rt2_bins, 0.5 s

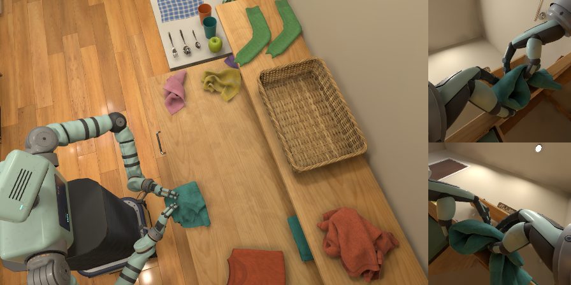R 481 -84 823, 78 50 -38, 32 20 93, 28, tips 13 19 105, 18 60 105, 3 60 105. L 486 -35 805, 76 -55 -34, -27 20 -94, 63, tips 12 -3 105, 18 -79 107, 3 -79 105. Base. Camera 619 -371 2130, 8 37 -93, 96 -28 -4

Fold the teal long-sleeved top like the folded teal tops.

0 128 128 128 128 128 128 165 128 128 128 128 128 128 128 128 128 128 128 131 128 128 128 78 128 124 128 128 125 128 128 134 128 128 128 128
